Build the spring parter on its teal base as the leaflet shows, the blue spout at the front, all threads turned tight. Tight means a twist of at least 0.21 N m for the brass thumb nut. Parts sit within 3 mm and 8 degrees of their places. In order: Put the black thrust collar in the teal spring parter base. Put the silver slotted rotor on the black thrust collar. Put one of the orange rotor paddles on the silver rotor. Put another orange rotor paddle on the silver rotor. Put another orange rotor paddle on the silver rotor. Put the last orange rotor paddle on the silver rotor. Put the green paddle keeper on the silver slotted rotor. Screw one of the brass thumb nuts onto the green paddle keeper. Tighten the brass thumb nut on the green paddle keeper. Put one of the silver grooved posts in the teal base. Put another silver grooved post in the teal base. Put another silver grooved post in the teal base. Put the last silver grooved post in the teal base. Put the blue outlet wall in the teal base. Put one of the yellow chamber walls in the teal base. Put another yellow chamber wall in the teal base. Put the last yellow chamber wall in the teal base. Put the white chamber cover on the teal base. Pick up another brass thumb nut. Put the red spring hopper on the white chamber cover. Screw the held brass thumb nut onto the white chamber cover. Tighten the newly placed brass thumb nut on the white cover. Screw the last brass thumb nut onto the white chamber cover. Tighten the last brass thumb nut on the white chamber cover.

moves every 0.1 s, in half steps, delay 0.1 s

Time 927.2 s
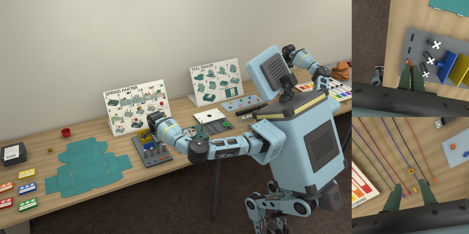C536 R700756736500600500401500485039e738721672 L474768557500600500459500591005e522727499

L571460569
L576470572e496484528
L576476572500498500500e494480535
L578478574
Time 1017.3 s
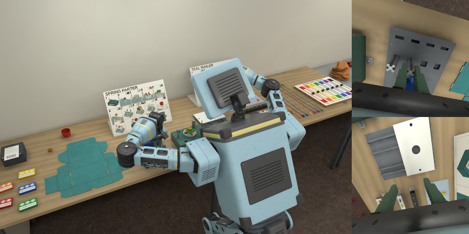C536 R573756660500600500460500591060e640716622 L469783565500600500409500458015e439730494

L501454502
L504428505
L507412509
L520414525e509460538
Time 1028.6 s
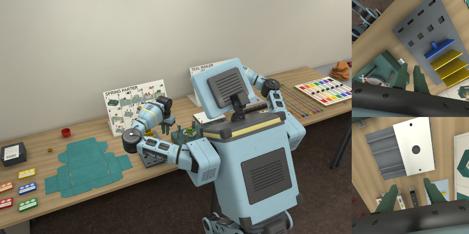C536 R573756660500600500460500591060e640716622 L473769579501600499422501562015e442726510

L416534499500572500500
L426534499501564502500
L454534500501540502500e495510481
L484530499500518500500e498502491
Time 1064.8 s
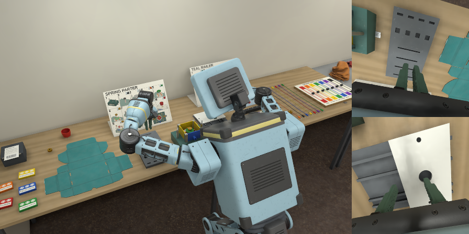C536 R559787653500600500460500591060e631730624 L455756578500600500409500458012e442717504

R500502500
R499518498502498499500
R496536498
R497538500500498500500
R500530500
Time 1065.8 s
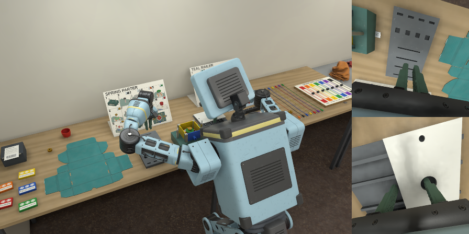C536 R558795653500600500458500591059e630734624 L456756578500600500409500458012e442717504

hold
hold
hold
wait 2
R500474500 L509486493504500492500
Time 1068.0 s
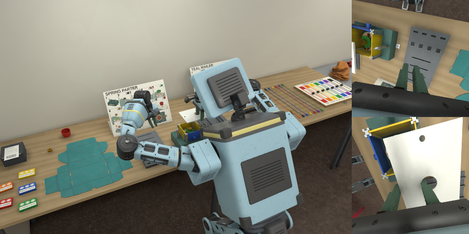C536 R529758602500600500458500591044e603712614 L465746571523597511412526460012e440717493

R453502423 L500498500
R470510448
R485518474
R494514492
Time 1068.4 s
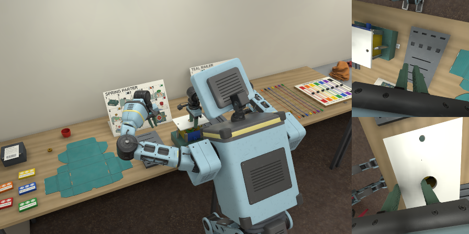C536 R521761587500600500458500591044e595712610 L465746571523597511412526460012e440717493

hold
R500498500503500500500
hold
hold
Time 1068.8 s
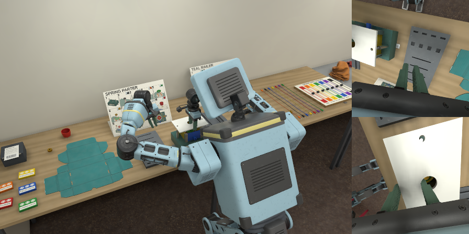C536 R521761587500600501458500591044e594712610 L465746571523597511412526460012e440717493

hold
R500504500
R500506500499500498500
R500508500
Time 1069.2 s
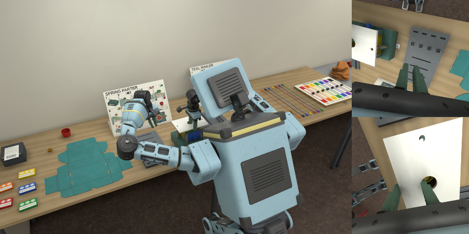C536 R521762587501600500458500591044e594712610 L465746571523597511412526460012e440717493

R500508500
R500510500
R500510500
R501512502
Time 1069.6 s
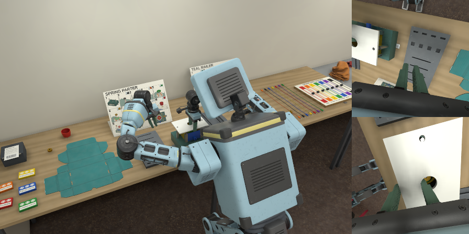C536 R521764587501600500458500591044e594713610 L465746571523597511412526460012e440717493

R500514500
R500510500
R500508500
R500508500
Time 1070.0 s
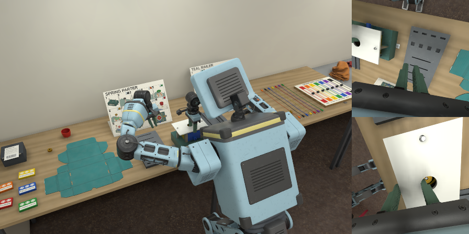C536 R521767587501600500458501591044e594715610 L465746571523597511412526460012e440717493

R500508500
R500506500
R500506500
R500508500
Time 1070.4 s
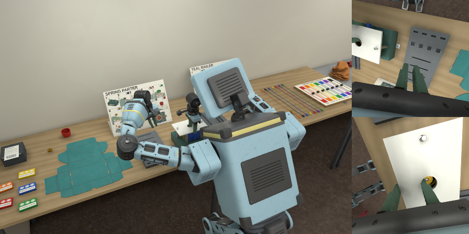C536 R521768587500600500458500591044e594715611 L465746571523597511412526460012e440717493

hold
hold
R500504500
R501500502
R501496502
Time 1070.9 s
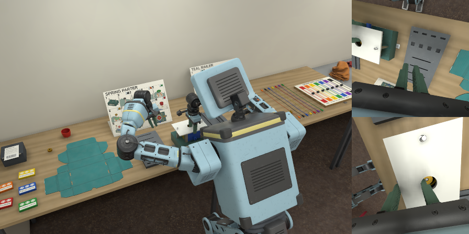C536 R521768587500600500458500591044e594715611 L465746571523597511412526460012e440717493

hold
R502498499
R502502499
R500504500
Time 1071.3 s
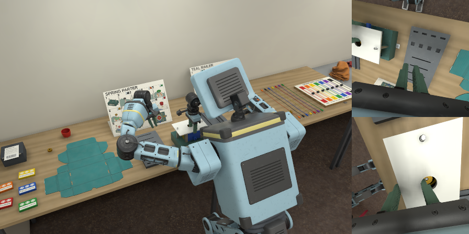C536 R521768587501600500458501591044e594715611 L465746571523597511412526460012e440717493

R498506501
R498508501
hold
hold
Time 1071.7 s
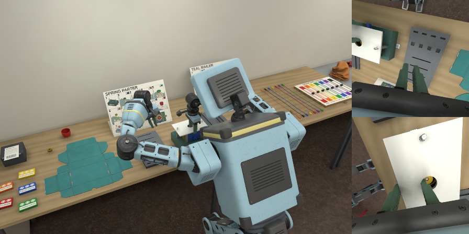C536 R521768587502600501459500591044e594715610 L465746571523597511412526460012e440717493

R500500500500500500500
hold
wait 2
R500498500502500499512
R500500500
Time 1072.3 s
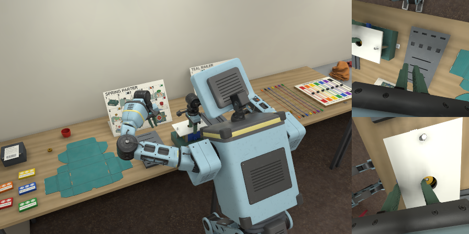C536 R521768587502600501459500591051e594715610 L465746571523597511412526460012e440717493

R500500500500500500500
hold
hold
hold
R500476500498498501500
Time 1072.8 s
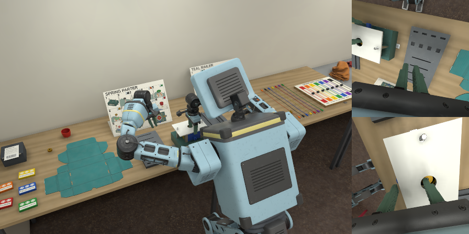C536 R521768587502600501459500591056e594715610 L465746571523597511412526460012e440717493

R505454504
R536452517498498501500
R571464533500498500483
R590474544500496500500
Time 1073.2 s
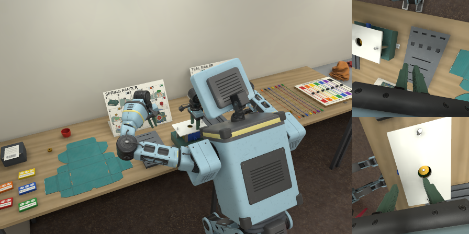C536 R529759591501600501457500590051e602711614 L465746571524597511412526460012e440717493

R597486546
R597492546499496498500
R597492546499496498500
R594492546500496500500e599504514
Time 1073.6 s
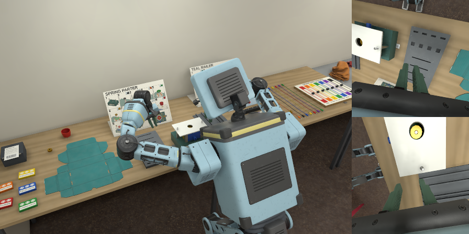C536 R550756602501600500454500589039e624712621 L465746571524597511412526460012e440717493

R594492546500496500500e602504507
R597490546499496498500e602508502
R597490546499496498500e598510495
R595492548500496500500e597510488
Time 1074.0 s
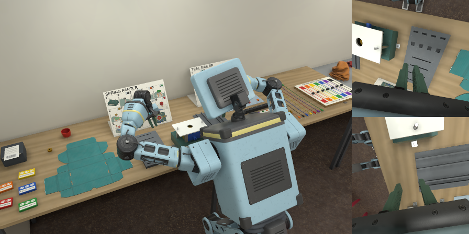C536 R574754614500600500451500587039e647714621 L465746571524597511412526460012e440717493

R594492546500496500500e593514483
R597492546499496498500e587514478
R595492548499496498500e583512473
R594492546500496500500e578514470
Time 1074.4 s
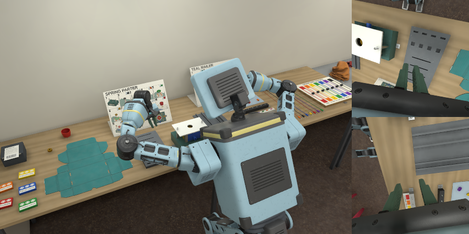C536 R592752624500600500449500586039e667717617 L465746571524597511412526460012e440717493

R594490546500496500500e573510466
R597492546500496500500
R594492546502496499500
R595492548502496499500
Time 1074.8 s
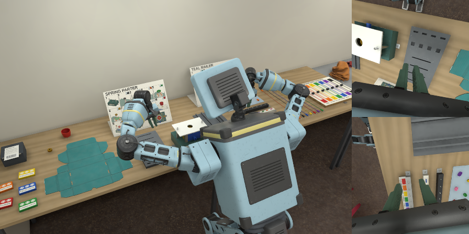C536 R616750636500600500446500584039e682720609 L465746571524597511412526460012e440717493

R594490546500496500500
R597490546500496500500
R595492548500496500500
R594492549500496500500
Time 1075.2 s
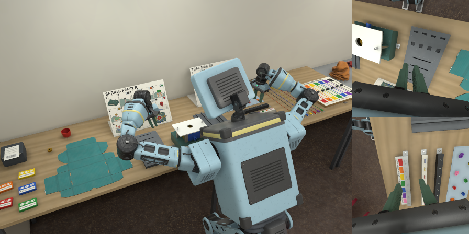C536 R634748645499600500443500582039e692723602 L465746571524597511412526460012e440717493

R595492548499496498500e523500477
R591492546502496499500
R583494542502496499500
R562500531
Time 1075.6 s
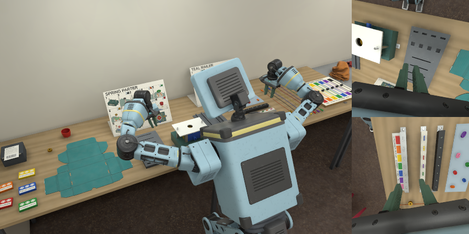C536 R656747657500600500441500581039e696723598 L465746571523597511412526460012e440717493

R538506519
R517504509502498499500
hold
R500500500
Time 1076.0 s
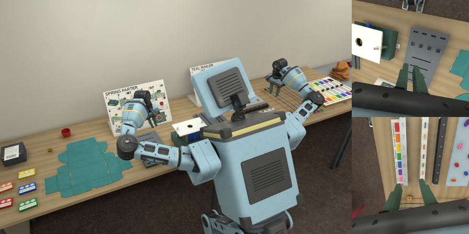C536 R660748658500600500440500580039e697724598 L465746571523597511412526460012e440717493

hold
B501500499
B506500489
B516501472
B525501456
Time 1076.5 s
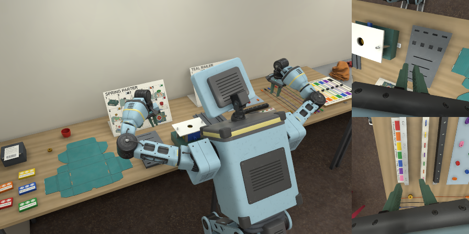C536 R665747657500600501443500582039e699724596 L467745578524597510411526463012e439717502

B530501447
B531501447
B526501455
B516501471
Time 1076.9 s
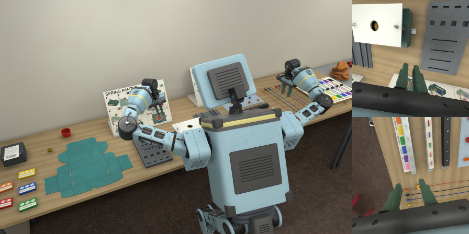C536 R683748656500600500457500590039e708724589 L475746608525597506406526477012e436717536

hold
hold
hold
hold
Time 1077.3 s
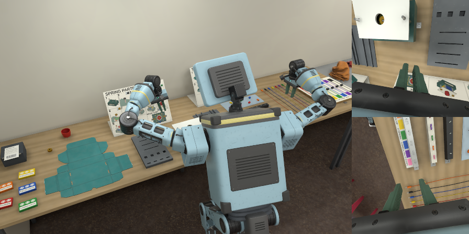C536 R685747655500600500458500591039e709724588 L477746610525597506406526479012e436717540

hold
hold
hold
R514498515
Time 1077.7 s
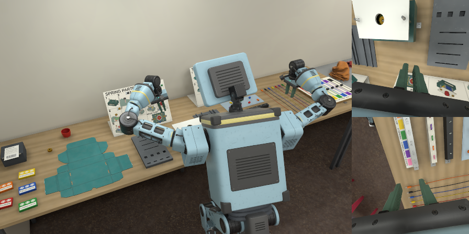C536 R685748655500600500458500591039e709724588 L477746611525597506406526479012e436717540

R529500531
R545510548
R557520560
R558536561
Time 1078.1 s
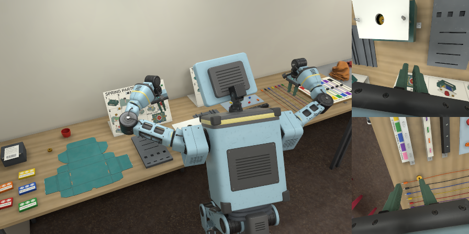C536 R694750665500600500458500591039e705723594 L477746611525597506406526479012e436717540

R554552557
R542570544
R529582531
R518588519
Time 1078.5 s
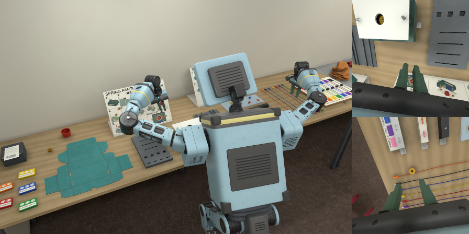C536 R703764675500600500458500591039e701726600 L477746611525597506406526479012e436717540

R510588510
R505580504
R500564500501502502500
R499548498
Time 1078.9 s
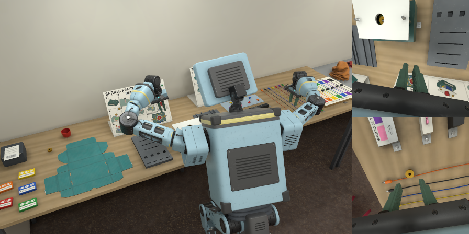C536 R704782676500600500459500591039e701732599 L477746611525597506406526479012e436717540

R500532500500500500500
R500516500
hold
hold
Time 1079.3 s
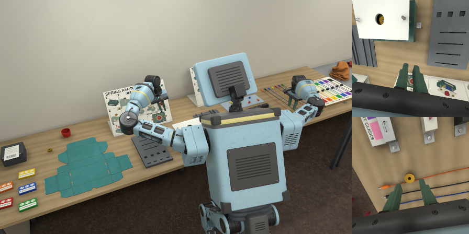C536 R704786676500600500459500591039e702734599 L477746611525597506406526479012e436717540

R500500500
R500504500
R499524498
R500544497
R500550497e502508496
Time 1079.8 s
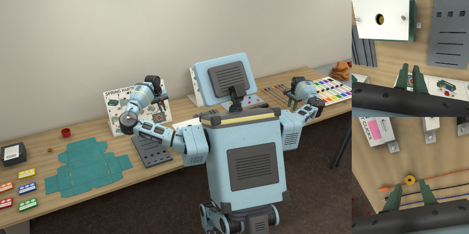C536 R704791676500600500459500591039e702735599 L477746611525597506406526479012e436717540

R499540498
R500520500
hold
R500500500
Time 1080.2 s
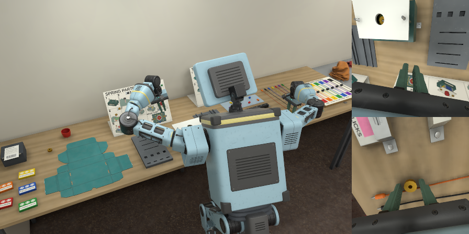C536 R704797676500600500459500591039e702736598 L477746611525597506406526479012e436717540

hold
R500500500500500500474
hold
hold
hold
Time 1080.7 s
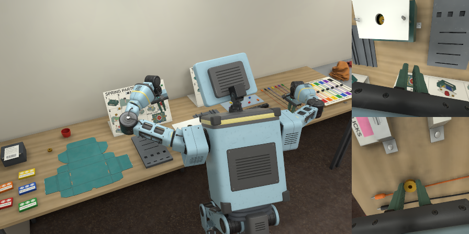C536 R704797676500600500459500591025e702736598 L477746611525597506406526479012e436717540

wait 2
R500476500 L478496494500498503500
R500448500 L453492488498498507500
R499422498 L427494481497496510500
R499406498 L408498475497494512540
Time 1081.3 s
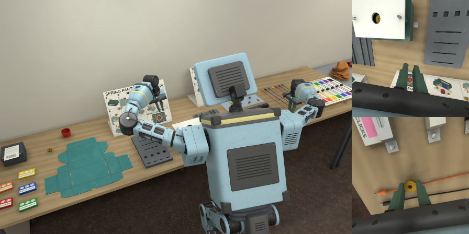C536 R704789676500600500459500591025e702733598 L470745609522597505405522478012e435718537

R496398498 L401502473497494515540
R492398493 L401504473497494515540e493504468
R482404481 L401506473495494514536e494504469
R470412468 L402504475495494514500e496504478
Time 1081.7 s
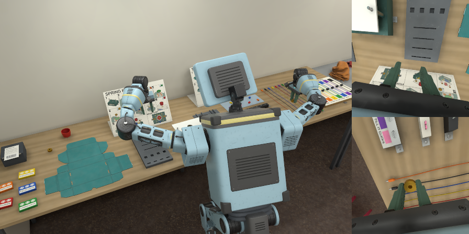C536 R703767674500600500459500591025e702727598 L448745603512599504405512473058e433719529

R456428453 L405506475495496514500e497506482
R446442443 L414508478497496512500e497506482
R442456439 L438510482497496510500
R443466440 L461508489498498507500
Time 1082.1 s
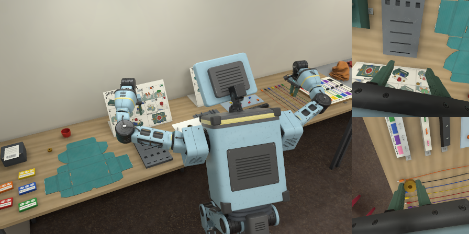C536 R693752664500600501459500591025e707724591 L429747597503600501405503469072e432721526

R456476453 L482506496
R471484469
R486494485
hold
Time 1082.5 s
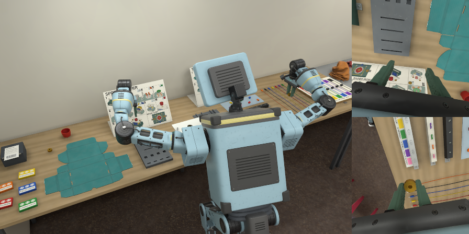C536 R685747654500600500459500591025e709724588 L425748596501600500405501469072e432721525

hold
hold
hold
B499502499
B498506497
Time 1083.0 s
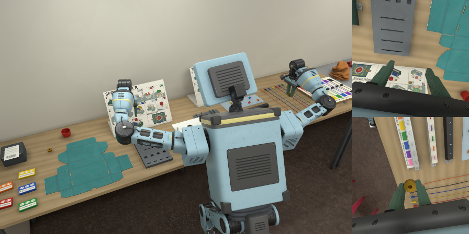C536 R685747654500600500459500591025e709724588 L425748596500600500405500469072e432721525

B497511495
B496515494
R497498500 B495519492
B495523490
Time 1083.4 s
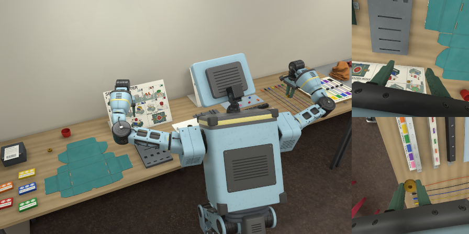C536 R682747649500600500460500592025e704724582 L421748596500600500404500470072e427721525

B494526488
B493529487
B492532486
B492534486
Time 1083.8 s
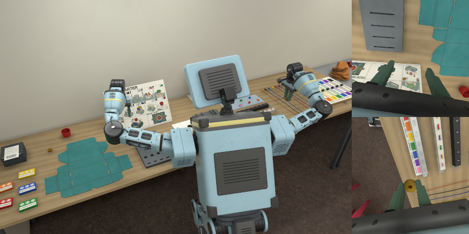C536 R675747639500600500464500593025e695724572 L413748597500600500403500474072e416721526

B492535485
B491536484
B491537483
B491538483
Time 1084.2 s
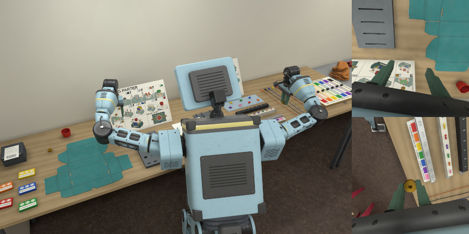C536 R666747628500600500469500595025e683724559 L402748598500600500402500479072e402721527

B491537484
B491536484
B492534485
B492532486
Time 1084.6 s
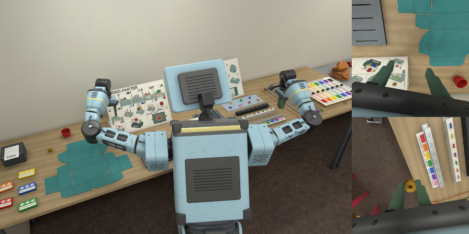C536 R656747615500600500474500597025e671724547 L390748600501600500401500484072e388721528

B493530487
B493527487
B494524489
B495520491
